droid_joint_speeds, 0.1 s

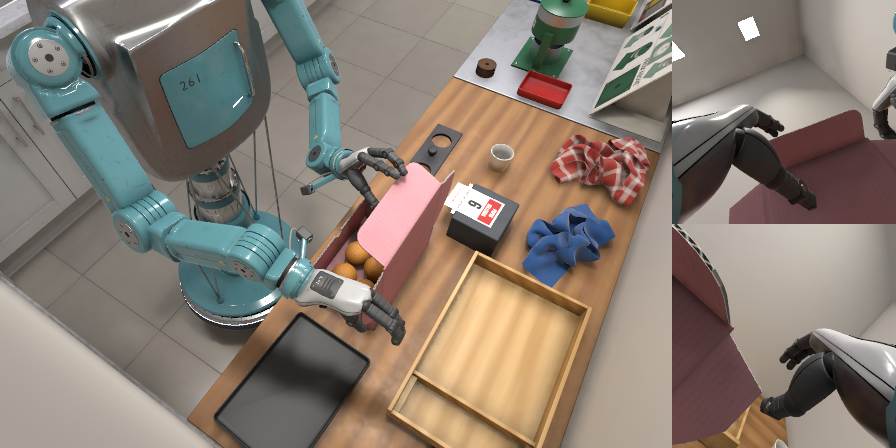R joints 40 9 -11 84 14 -42 1, 699 -188 221, 61 11 -79, 78 14 61, 61, tips 15 9 124, 21 85 125, 4 84 125. L joints 25 13 -52 87 -110 -50 133, 559 33 232, 96 -27 -8, -12 -14 -98, 96, tips 15 11 123, 21 -104 125, 4 -105 125. Torso joints 362. Base. Camera 827 -439 909, -36 43 -82, 78 63 -1

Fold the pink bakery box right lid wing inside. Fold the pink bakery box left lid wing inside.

[0.16, 0.47, -0.32, -0.22, 1.27, 0.19, -0.60, 0.37, 0.000, 0.000, 0.000, 0.000, 0.000, 0.000, 0.000, 0.000, 0.000, -0.46, 0.60, 0.52, 1.05, 0.91, 0.67, -0.78, 0.18, 0.001, -0.023, 0.004, -0.001, 0.027, 0.005, 0.000, 0.015, 0.000, 0.000, 0.000, 0.000, 0.00]
